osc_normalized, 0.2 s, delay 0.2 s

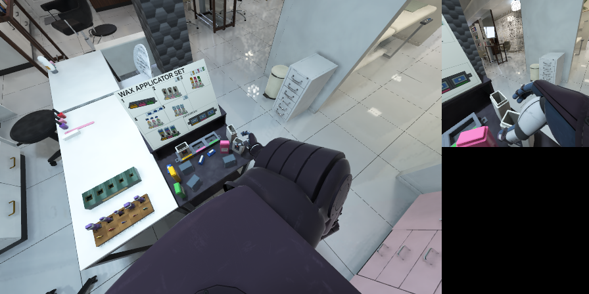R 321 -402 132, 73 20 -66, 26 -97 0, 60, tips 13 3 105, 20 75 106, 6 75 105, -9 33 56, -18 33 50. Base. Head -44 61. Camera 96 -48 783, 35 -34 -87, -69 -72 0

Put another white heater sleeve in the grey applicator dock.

[0.000, 0.000, 0.000, 0.000, 0.000, 0.000, -0.49, 0.000, 0.000, 0.000, 0.000, 0.000, 0.000, 0.000, 0.000, 0.000, 0.000, 0.000, 0.000, 0.000, 0.000, 0.000, 0.000, 0.000, 0.000, 0.000, 0.000]
